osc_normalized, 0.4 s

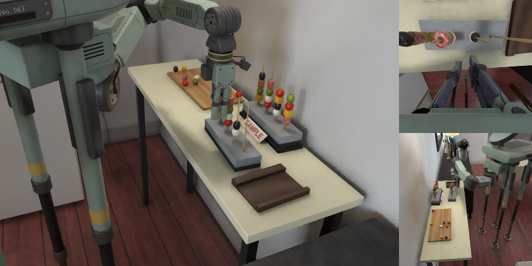R 469 -214 135, 1 -1 -100, -52 -85 0, 16. Base. Camera -249 -710 598, 67 52 -53, 63 -78 4

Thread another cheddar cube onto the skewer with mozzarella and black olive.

[0.268, 0.507, -0.049, 0.007, -0.010, -0.076, 0.50, 0.000, 0.000, 0.000]
